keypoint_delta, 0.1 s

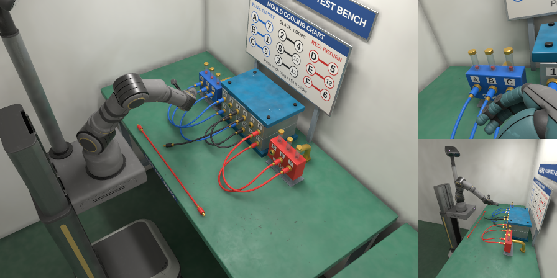R -120 999 1233, -58 57 58, 78 17 61, 27, tips 12 19 105, 20 59 105, 5 59 105. Base. Camera 1190, 0 72 69, 100 0 0

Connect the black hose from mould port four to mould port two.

R464495515524561413481540435t500500500 B500500500
